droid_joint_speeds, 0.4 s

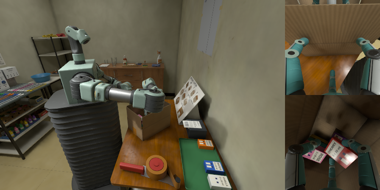R joints 83 34 -95 115 -130 102 -60, 428 -126 113, 0 0 -100, 35 -94 0, 63, tips 0 -43 147, 33 18 148, -33 18 148. L joints 33 43 -62 129 -142 50 -74, 382 3 101, 26 -81 -53, -74 -52 43, 135, tips 0 75 147, 66 -38 146, -65 -38 147. Torso joints 347. Base. Camera 182 -881 662, 23 87 -44, 96 -27 -3

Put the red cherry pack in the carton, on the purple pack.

[-0.13, 0.03, -0.06, -0.09, -0.09, -0.14, -0.02, 0.67, 0.000, 0.000, 0.000, 0.000, 0.000, 0.000, 0.000, 0.000, 0.000, 0.00, 0.00, 0.00, 0.00, 0.00, 0.00, 0.00, 0.05, 0.000, 0.000, 0.000, 0.000, 0.000, 0.000, 0.000, 0.000, 0.000, 0.000, 0.000, 0.000, 0.000]
